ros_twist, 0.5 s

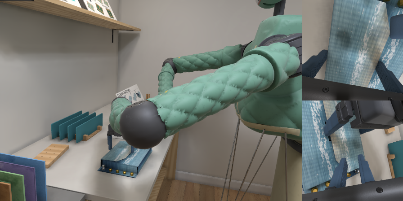R 641 41 93, 65 31 -69, 74 -4 67, 24. L 685 117 50, -4 0 -100, -100 5 4, 102. Base. Camera 358 1085 517, 19 -96 -22, -98 -21 5

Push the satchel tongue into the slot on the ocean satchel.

right_twist: {linear: {x: 0.041, y: -0.003, z: -0.049}, angular: {x: 0.00, y: 0.01, z: 0.00}}
right_gripper: {position: 0.024}
left_twist: {linear: {x: 0.000, y: 0.002, z: -0.001}, angular: {x: 0.00, y: 0.00, z: 0.00}}
left_gripper: {position: 0.100}
cmd_vel: {linear: {x: 0.000, y: 0.000}, angular: {z: -0.002}}
